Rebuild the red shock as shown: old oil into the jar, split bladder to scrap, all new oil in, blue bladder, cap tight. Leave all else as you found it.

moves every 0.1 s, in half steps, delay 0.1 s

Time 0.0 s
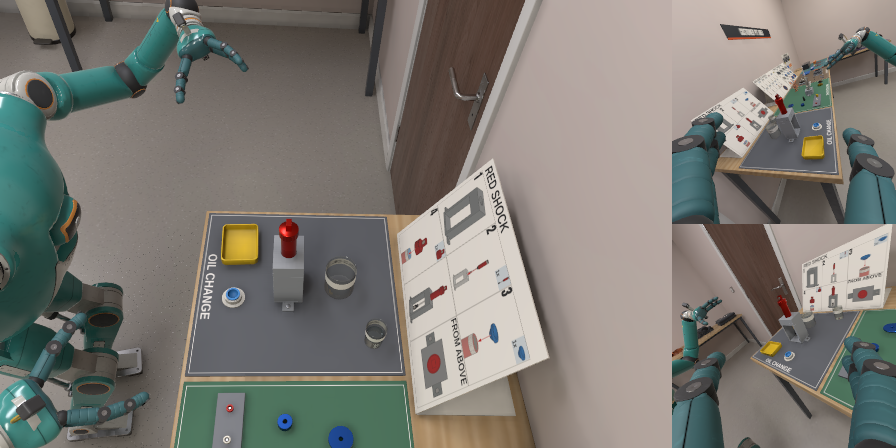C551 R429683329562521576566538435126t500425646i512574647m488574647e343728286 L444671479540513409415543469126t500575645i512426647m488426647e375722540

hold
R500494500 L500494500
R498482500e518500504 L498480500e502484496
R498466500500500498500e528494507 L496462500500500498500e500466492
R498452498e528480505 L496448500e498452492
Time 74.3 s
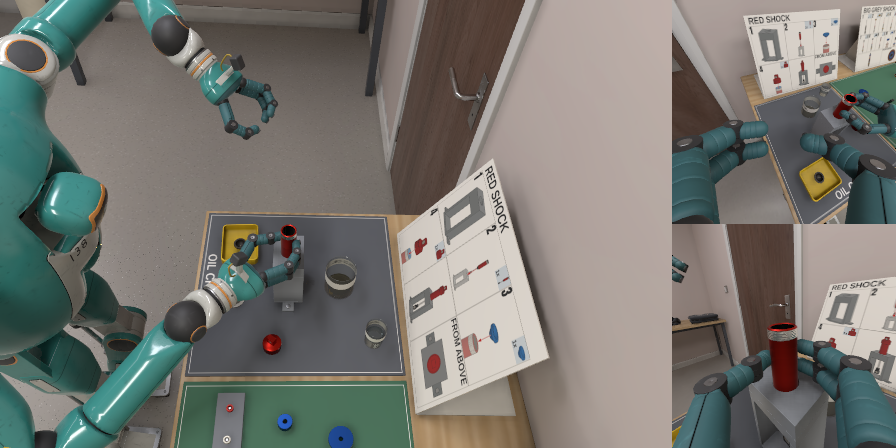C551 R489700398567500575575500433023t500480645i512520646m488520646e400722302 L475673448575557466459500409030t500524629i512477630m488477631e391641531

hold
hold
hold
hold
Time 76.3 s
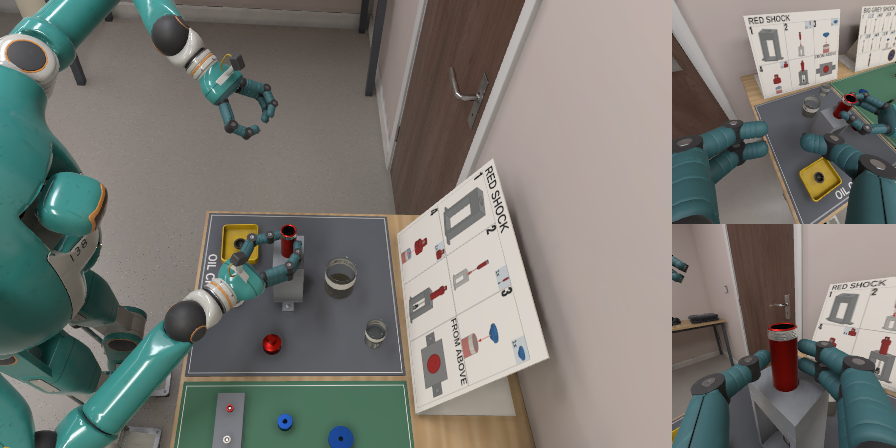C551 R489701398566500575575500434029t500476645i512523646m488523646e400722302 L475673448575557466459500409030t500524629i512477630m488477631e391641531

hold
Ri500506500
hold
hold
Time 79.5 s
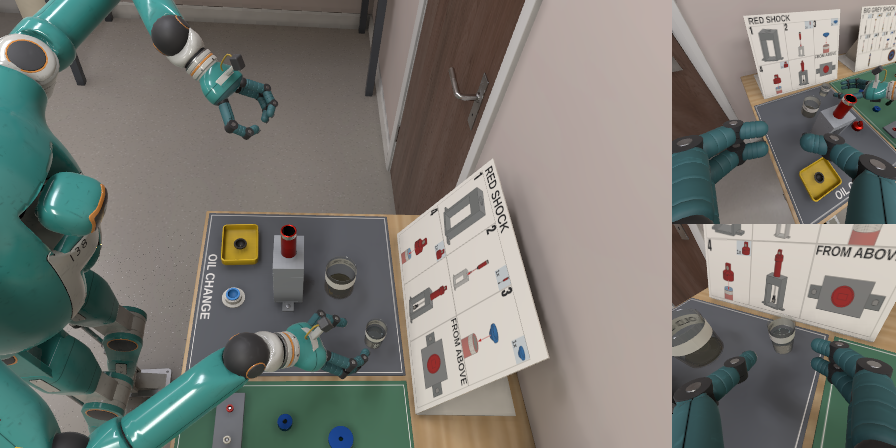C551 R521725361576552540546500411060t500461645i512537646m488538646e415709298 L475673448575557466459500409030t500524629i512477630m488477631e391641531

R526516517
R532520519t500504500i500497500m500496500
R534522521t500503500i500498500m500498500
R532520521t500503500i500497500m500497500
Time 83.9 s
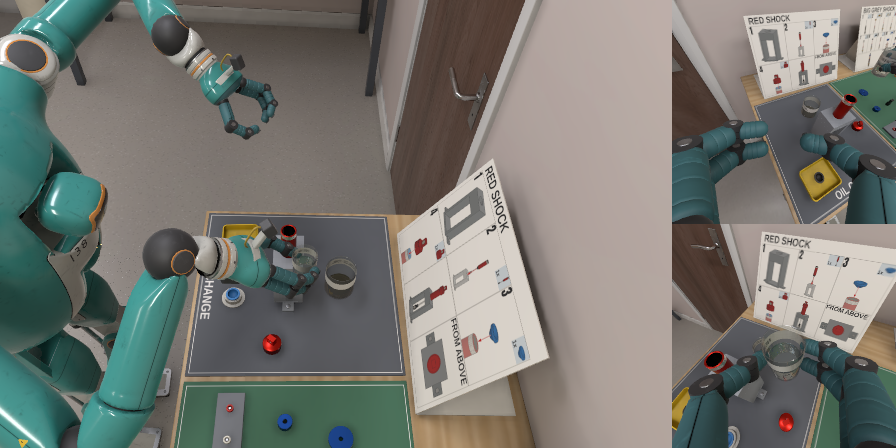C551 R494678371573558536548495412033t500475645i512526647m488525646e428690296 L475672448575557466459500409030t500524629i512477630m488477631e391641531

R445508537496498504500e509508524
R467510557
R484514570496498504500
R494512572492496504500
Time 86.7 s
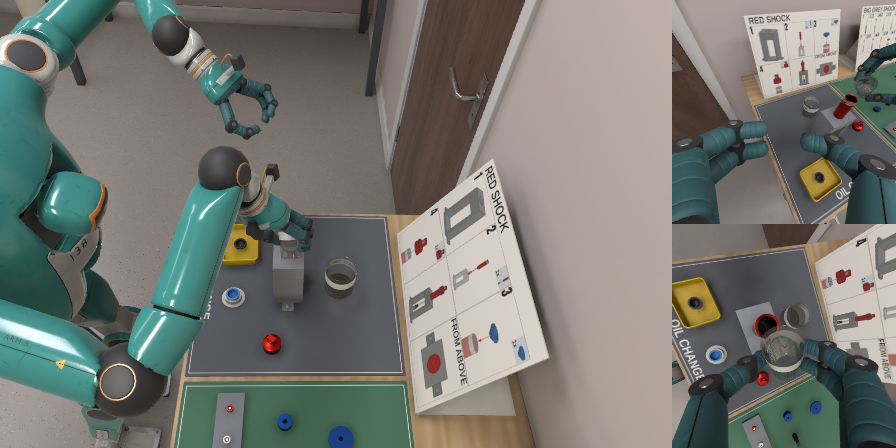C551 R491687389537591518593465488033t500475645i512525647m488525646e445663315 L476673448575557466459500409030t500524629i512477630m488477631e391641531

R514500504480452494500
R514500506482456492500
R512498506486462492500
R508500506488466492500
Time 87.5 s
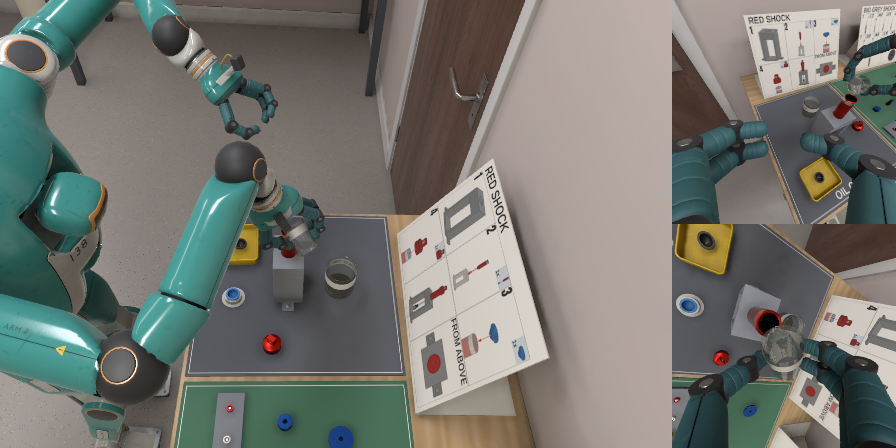C551 R496686392538591519578458546033t500475645i512525647m488525646e446659317 L476673448575557466459500409030t500524629i512477630m488477631e391641531

R506498506492474490500
R504498506492476490500
R502498506492476488500
R502498506492476488500
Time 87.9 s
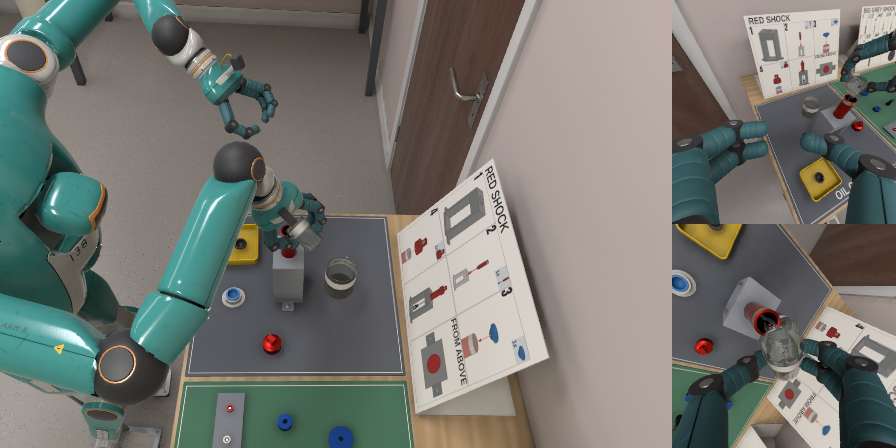C551 R497686393541589521564456563033t500475645i512525647m488525646e445658316 L475673448575557466459500409030t500524629i512477630m488477631e391641531

R502498506492478488500
R502498506494480488500
R500498506494482488500
R500498504494482488500
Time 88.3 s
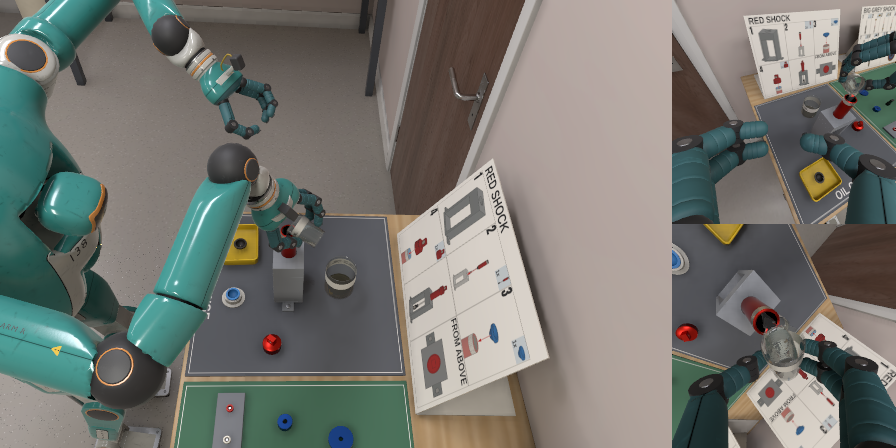C551 R497685394545586523551454573033t500475645i512525647m488525646e445658315 L475673448575557466459500409030t500524629i512477630m488477631e391641531

R500498504494484488500
R500498504494484488500
R500498504496486486500
R498498504496486486500
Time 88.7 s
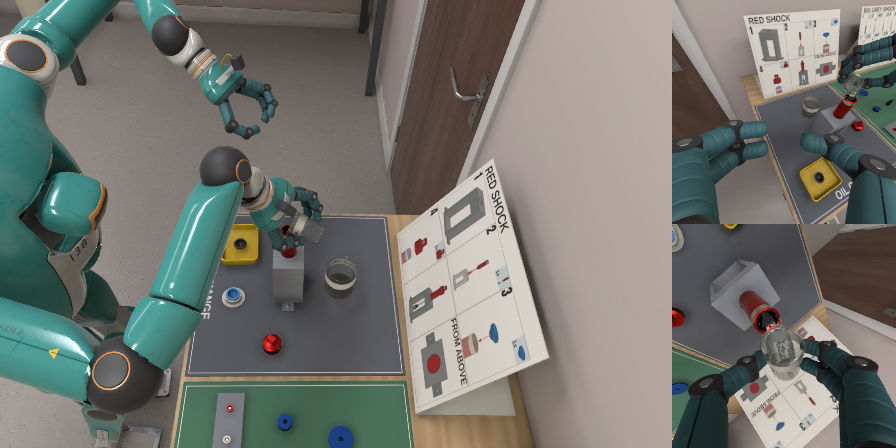C551 R497685395550583525537453580033t500475645i512525647m488525646e445657313 L475673448575557466459500409030t500524629i512477630m488477631e391641531

R498498504496488486500
R498498504496488488500
R498498502496488488500
R496498502498490486500
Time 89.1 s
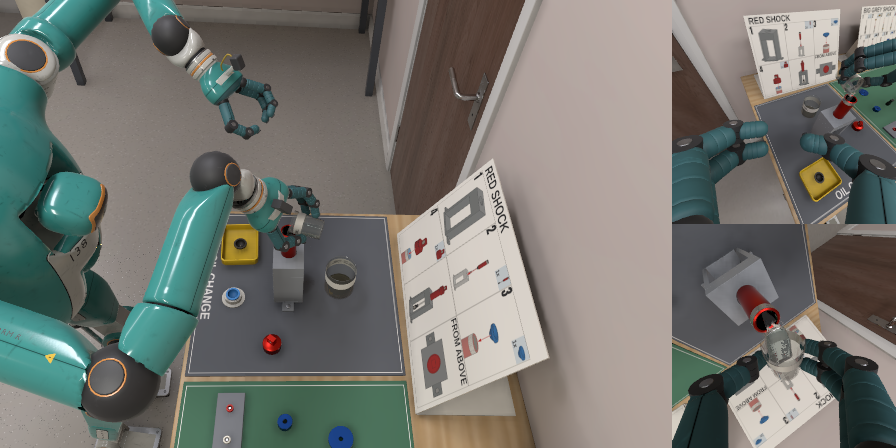C551 R497684396556578528524453585033t500475645i512525647m488525646e444658311 L475673448575557466459500409030t500524629i512477630m488477631e391641531

R498498502498490486500
R498498502498490486500
R498498502498492486500e496488488
R496498502498492486500
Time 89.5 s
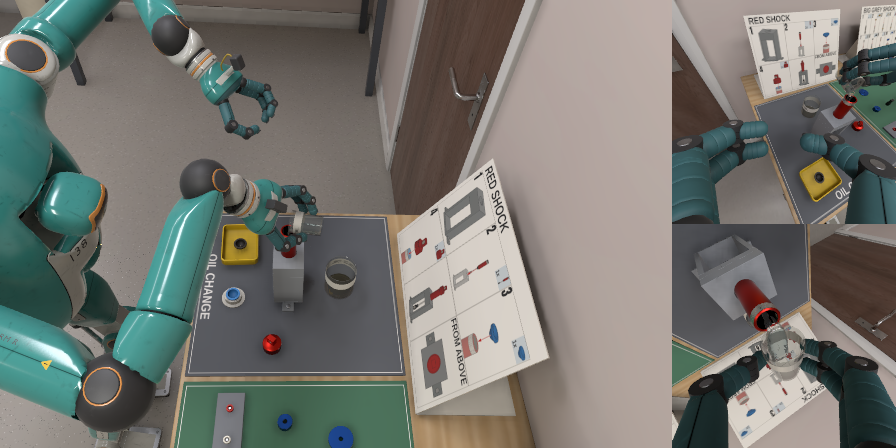C551 R497684397562572531513452587033t500475645i512525647m488525646e443659308 L475673448575557466459500409030t500524629i512477630m488477631e391641531

R494496504496490482500e494478484
R494498502496490480500e492472482
R494494502498490478500e492474482
R494496502498492478500e492478484
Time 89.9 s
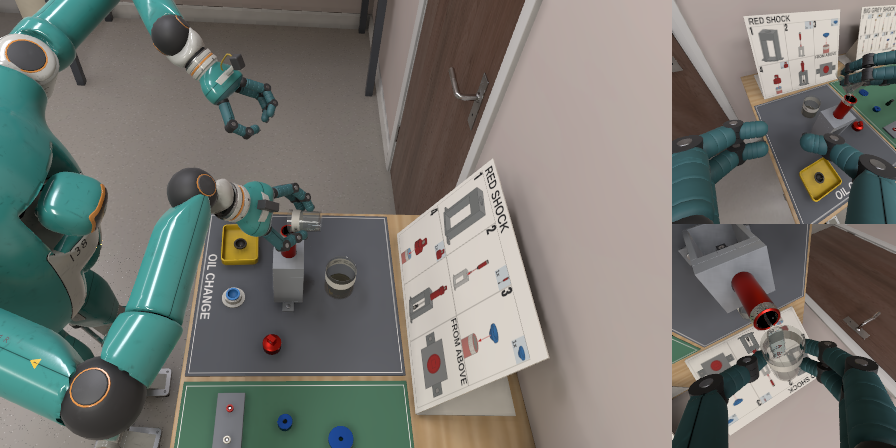C551 R496683397569564534500453588033t500475645i512525646m488525646e442654305 L475672448575557466459500409030t500524629i512477630m488477631e391641531

R494498502499492476500e492480486
R494496502501492476500e492480488
R494500500500494480500e494484490
R494500500500494482500e496486494
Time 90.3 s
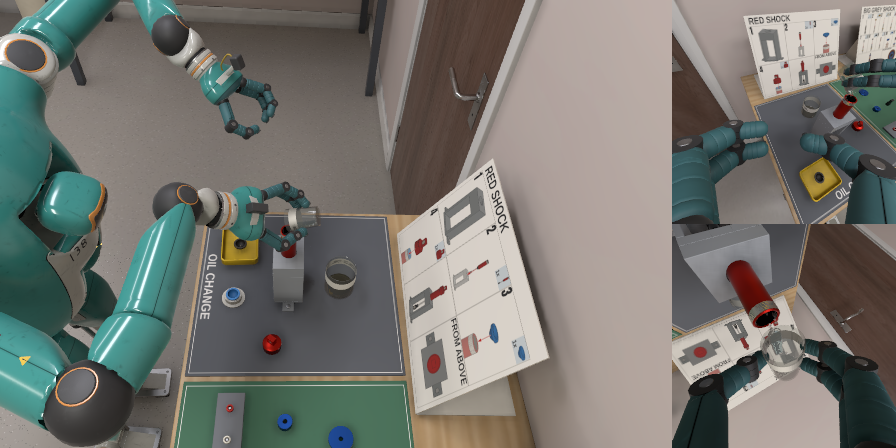C551 R495682398577551538487454588033t500475645i512525646m488525646e440649302 L475673448575557466459500409030t500524629i512477630m488477631e391641531

R496498500498496484500
R496500500498498486500
R496500500500498490500
R498500500500498494500
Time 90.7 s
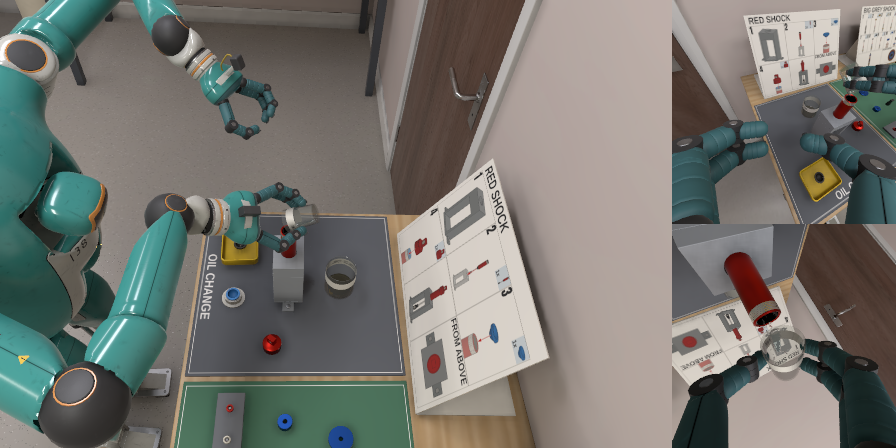C551 R494682398581543540480457588033t500475645i512525646m488525646e440649301 L475673448575557466459500409030t500524629i512477630m488477631e391641531

hold
R500500502500500498500
hold
R500500500
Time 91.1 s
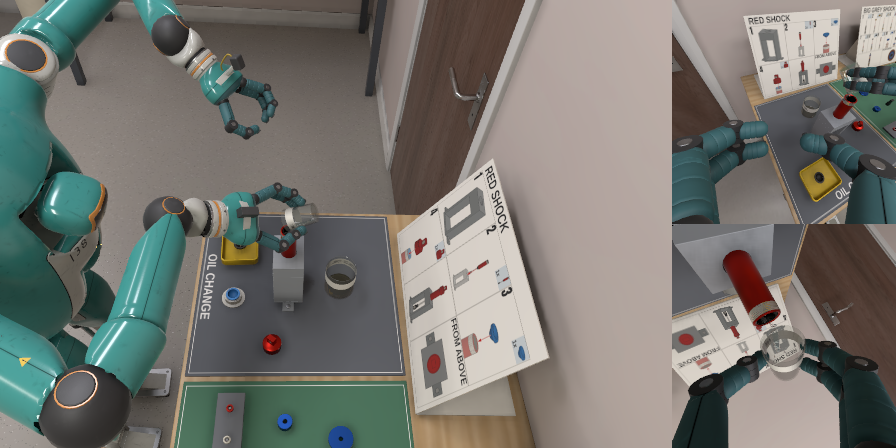C551 R493682398582541540478457588033t500475645i512525646m488525646e440650300 L475673448575557466459500409030t500524629i512477630m488477631e391641531

hold
hold
hold
hold
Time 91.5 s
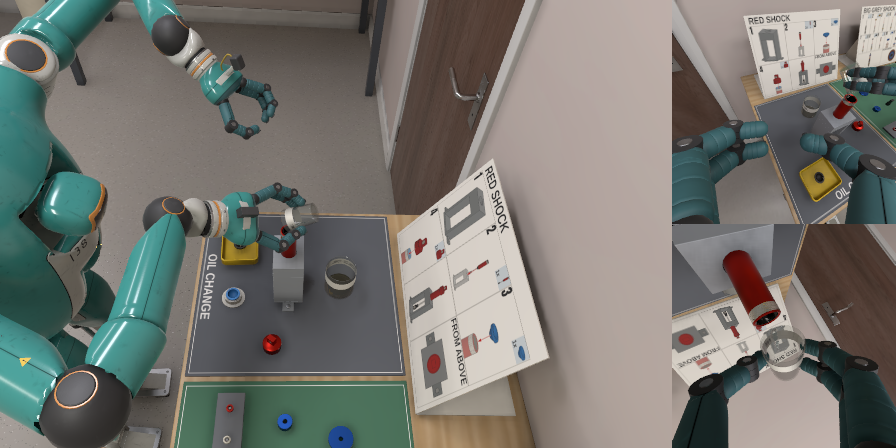C551 R493682398582541540478457588033t500475645i512525646m488525646e440650300 L475673448575557466459500409030t500524629i512477630m488477631e391641531

hold
hold
hold
hold
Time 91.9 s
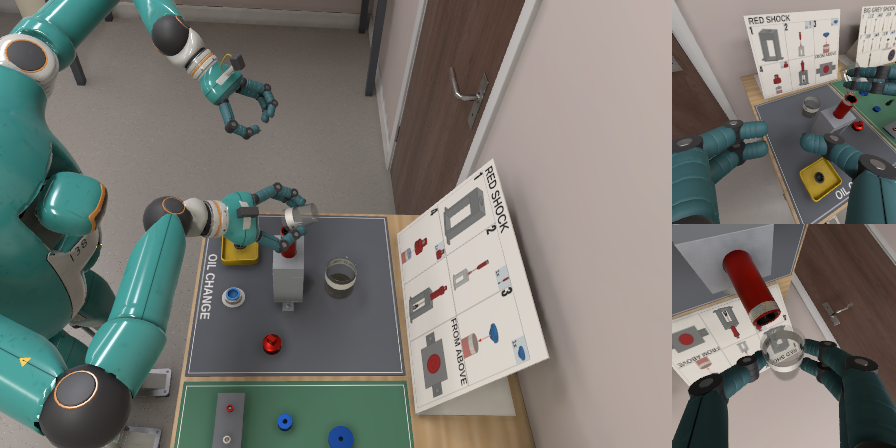C551 R493682398582541540478457588033t500475645i512525646m488525646e440650300 L475673448575557466459500409030t500524629i512477630m488477631e391641531

hold
hold
hold
hold
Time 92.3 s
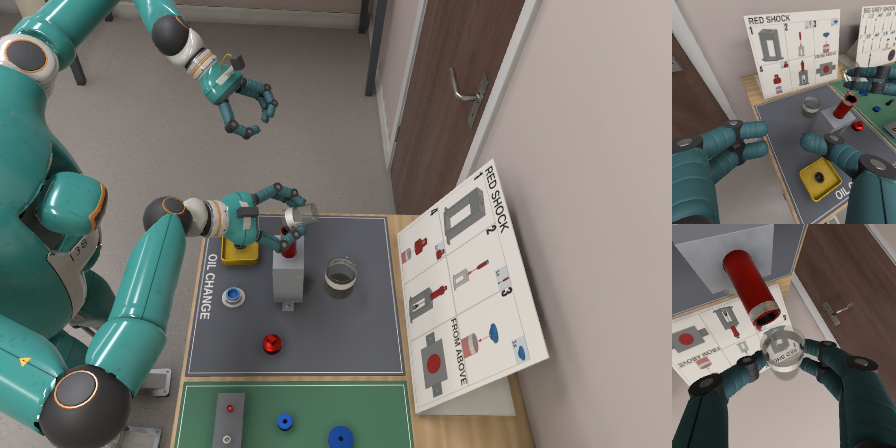C551 R493682398582541540478457588033t500475645i512525646m488525646e440650300 L475673448575557466459500409030t500524629i512477630m488477631e391641531

hold
hold
hold
hold
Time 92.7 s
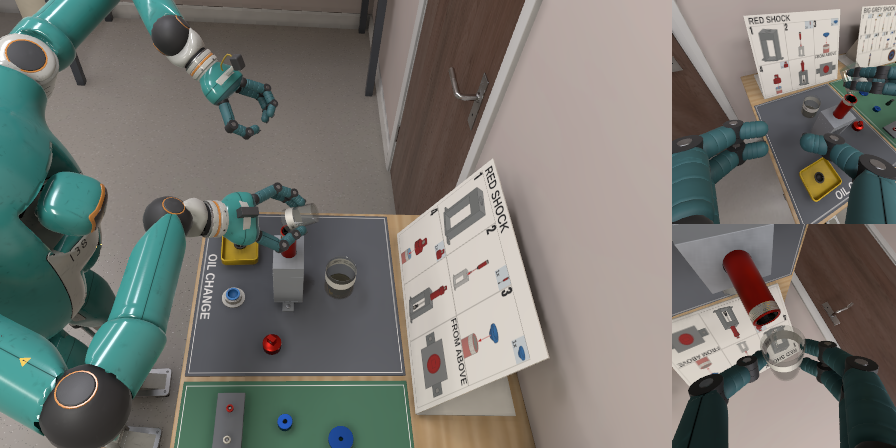C551 R493682398582541540478457588033t500475645i512525646m488525646e440650300 L475673448575557466459500409030t500524629i512477630m488477631e391641531

hold
hold
hold
hold
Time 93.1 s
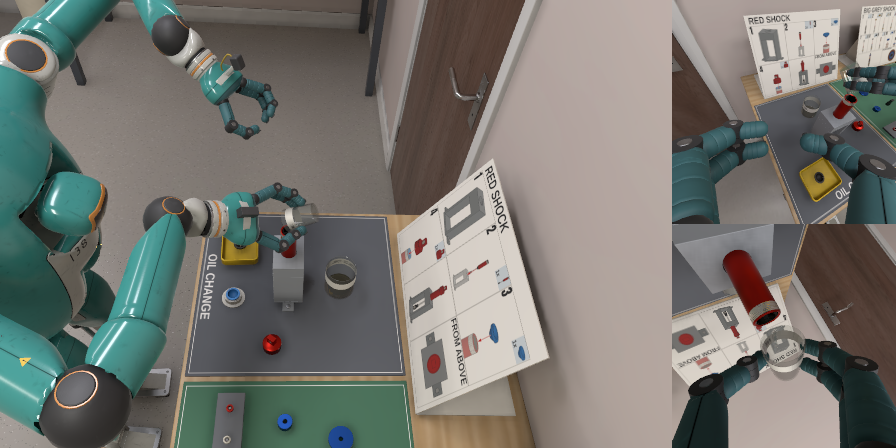C551 R493682398582541540478457588033t500475645i512525646m488525646e440650300 L475673448575557466459500409030t500524629i512477630m488477631e391641531

hold
hold
hold
R502500500500502508500
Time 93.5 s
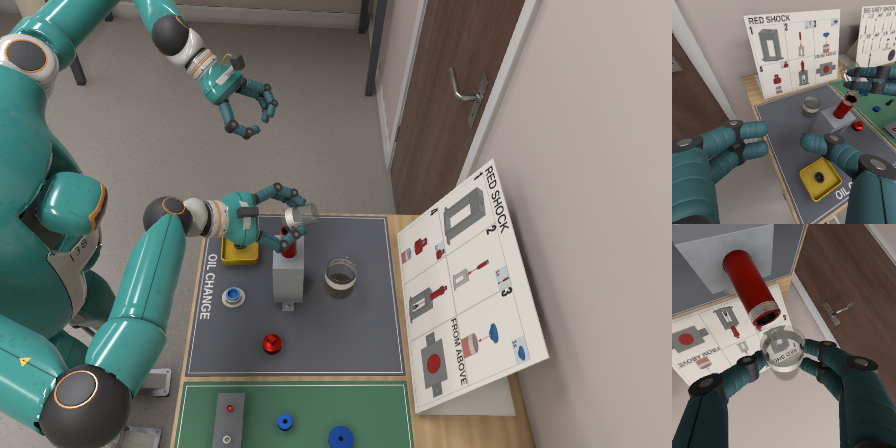C551 R493682398582541540478457588033t500475645i512525646m488525646e440650300 L475673448575557466459500409030t500524629i512477630m488477631e391641531

R504502498502504516500
R508502498501508528500
R512504498501512538500
R512502498503516544500
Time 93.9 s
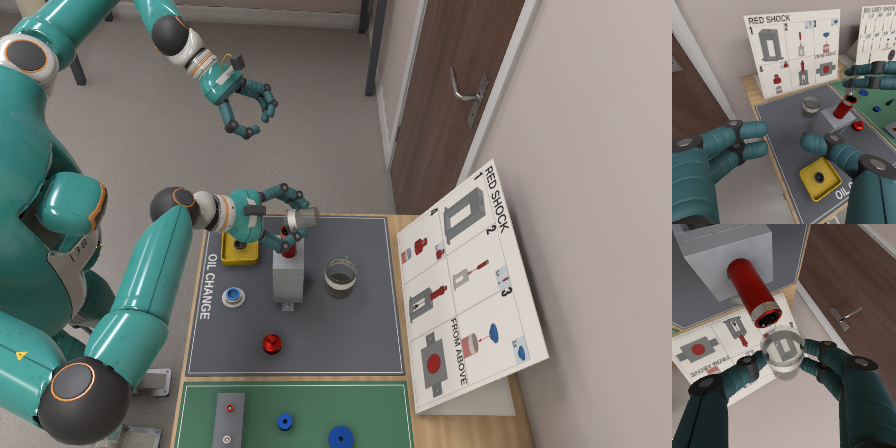C551 R495682397577553537489454588033t500475645i512525646m488525646e440647301 L475673448575557466459500409030t500524629i512477630m488477631e391641531

R512502496505520546500
R508500494507524544500
R506500494509528542500
R504500492511532538500
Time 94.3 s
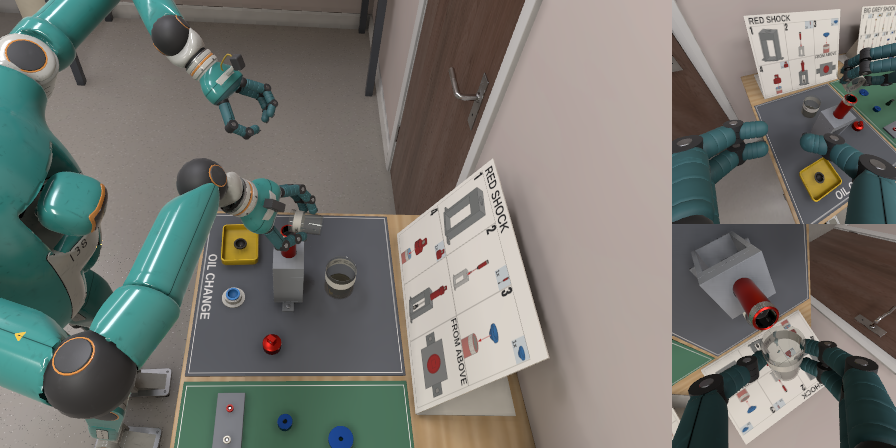C551 R497683396561574529519451585033t500475645i512525646m488525646e442641307 L475673448575557466459500409030t500524629i512477630m488477631e391641531

R502500492511534534500
R500498490513538530500
R498498490513540526500
R496498488513542524500
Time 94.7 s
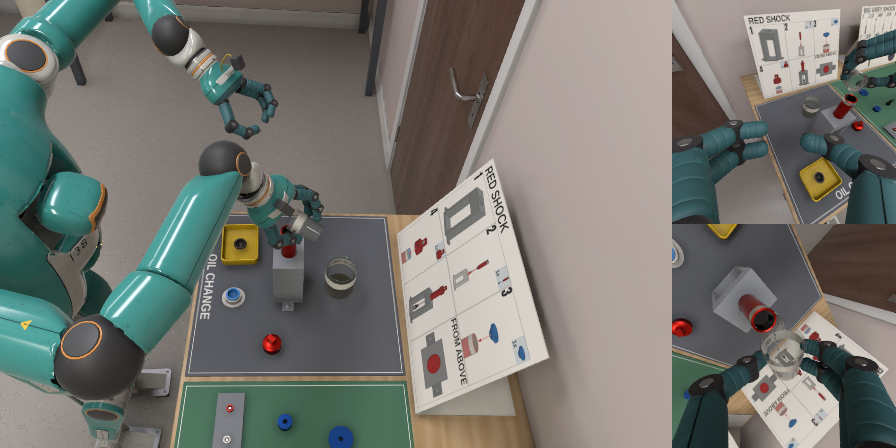C551 R497683394548585522552452571033t500475645i512525646m488525646e443640311 L475673448575557466459500409030t500524629i512477630m488477631e391641531

R498498486516542522500
R504502478520542518500
R511508464520542514500
R519514448524542507500
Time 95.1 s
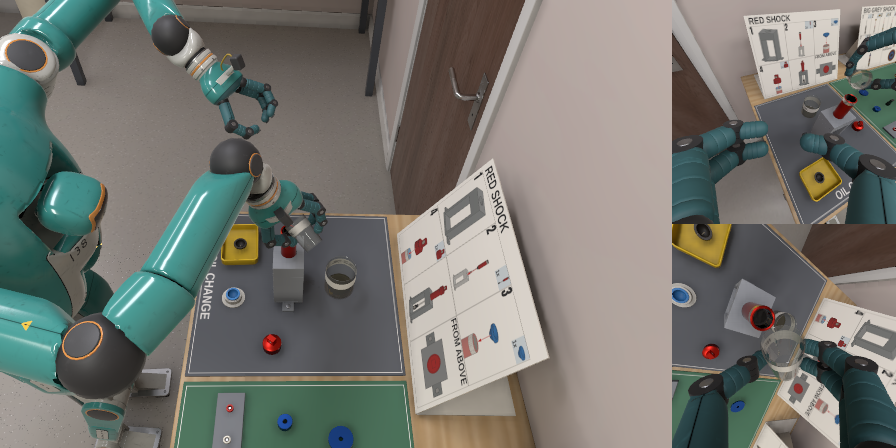C551 R497684390540589520578455544033t500475645i512525646m488525646e443640312 L475673448575557466459500409030t500524629i512477630m488477631e391641531

R529518437528542499500
R532522431530540497500
R534522429530540495500
R536524429530540495500
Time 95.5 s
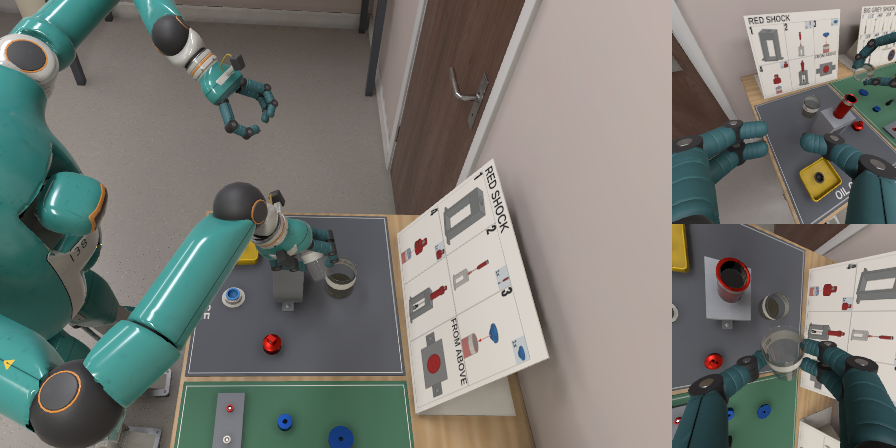C551 R503687376547585525586450508033t500475645i512525646m488525646e439645300 L475673448575557466459500409030t500524629i512477630m488477631e391641531

R534524429532538497500
R534522429534536497500
R536524431536536497500
R537530445536536499500
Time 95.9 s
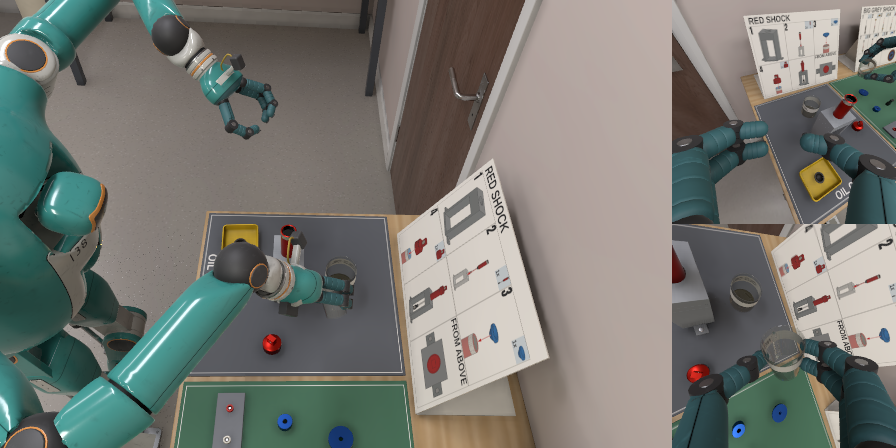C551 R511692361557577530582451471033t500475645i512525646m488525646e432652287 L475673448575557466459500409030t500524629i512477630m488477631e391641531

R537536463538536499500
R540542493538534499500
R542552517540532499500
R543556533540530501500
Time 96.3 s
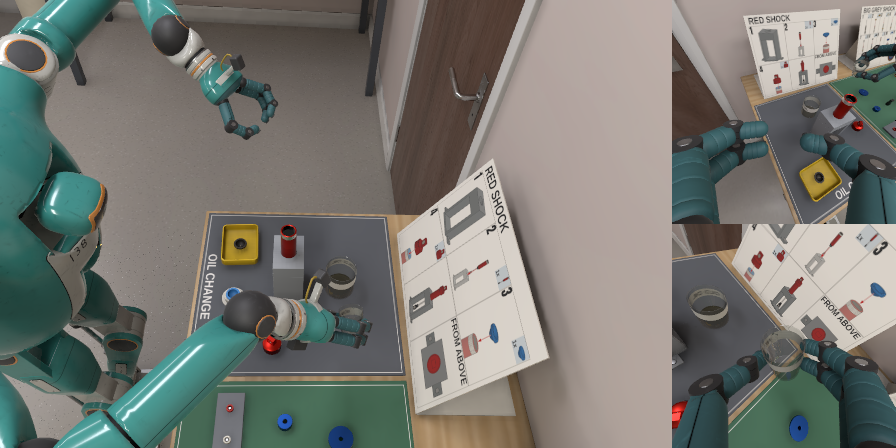C551 R520700356565567535570464438033t500475645i512525646m488525646e428661283 L475673448575557466459500409030t500524629i512477630m488477631e391641531

R543558539540530501500
R543558539542530501500
R541560535540526501500
R531562529530520501500
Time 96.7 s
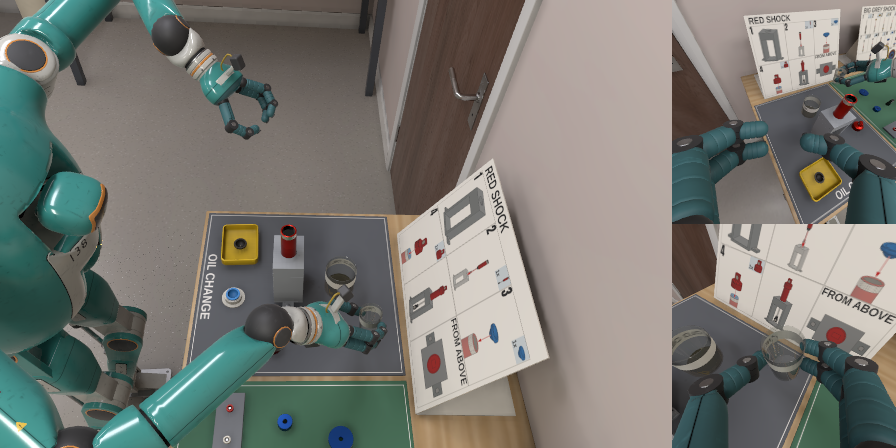C551 R530714365573556540553491415033t500475645i512525646m488525646e431680293 L475673448575557466459500409030t500524629i512477630m488477631e391641531

R522566520522514500500
R510562510512508498500
R502556504
R500544502
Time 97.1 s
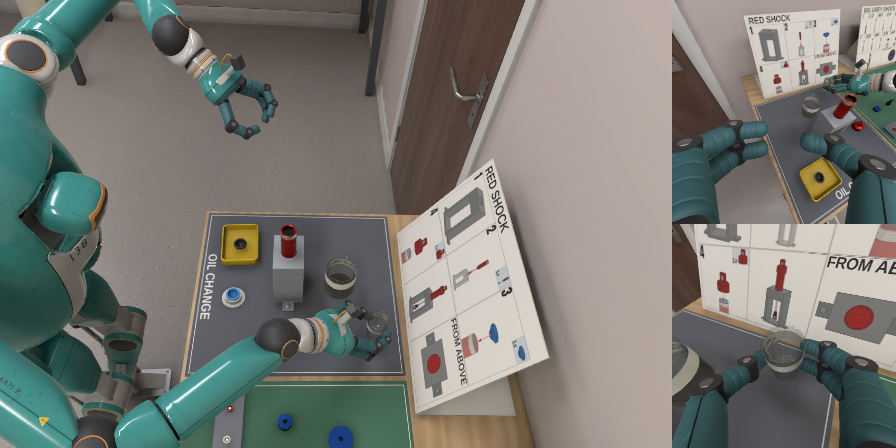C551 R533727368576551540547500412033t500475645i512525646m488525646e429691299 L475673448575557466459500409030t500524629i512477630m488477631e391641531

R500534500
R500520500
R500510498t500508498i500493499m500494499
R500504500t500503500i500498500m500498500
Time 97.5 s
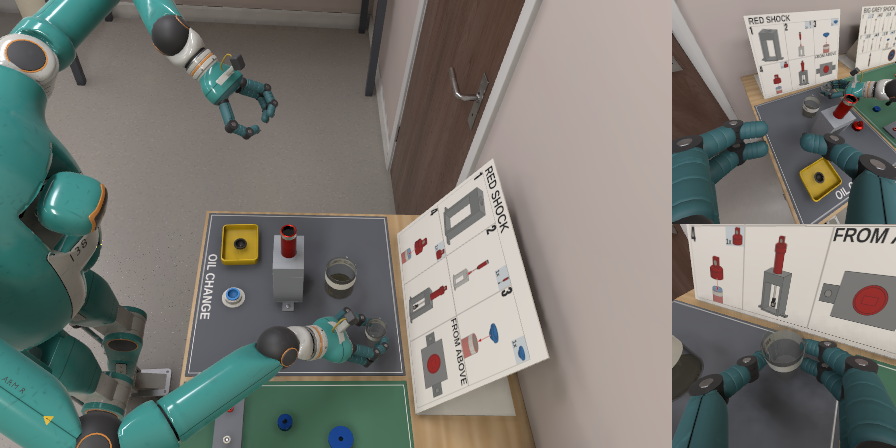C551 R533732368576551540547500412033t500475645i512525646m488525646e429693301 L475673448575557466459500409030t500524629i512477630m488477631e391641531

Rt500499500i500501500m500501500
Rt500498500i500502500m500502500
Rt500497500i500503500m500503500
Rt500496500i500504500m500504500
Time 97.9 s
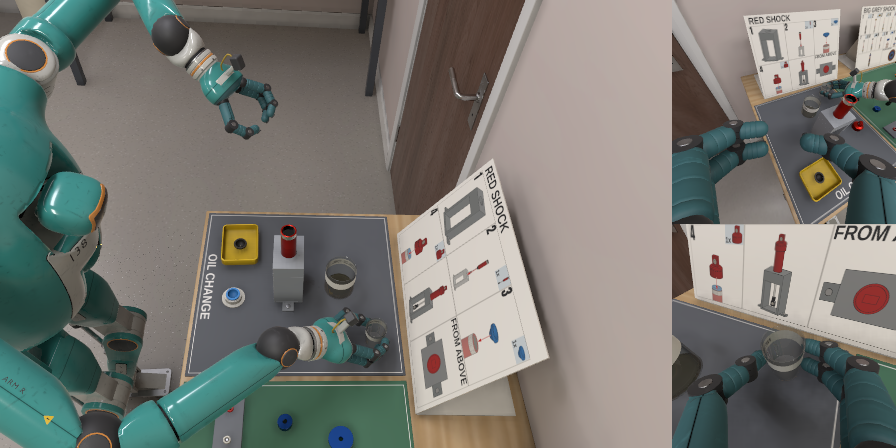C551 R533732368576551540547500412037t500473645i512528647m488527647e429693301 L475673448575557466459500409030t500524629i512477630m488477631e391641531

Rt500493500i500505500m500506500
hold
Rt500496500
hold
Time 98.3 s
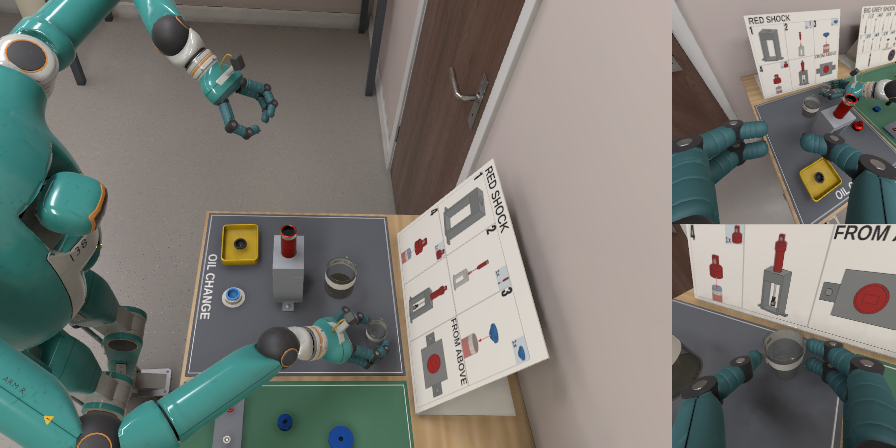C551 R533732368576551540547500412048t500467645i512532647m488532647e429693301 L475673448575557466459500409030t500524629i512477630m488477631e391641531

L500502498
L498510488502500506500
L495522474506500512500
L489540452510498520500
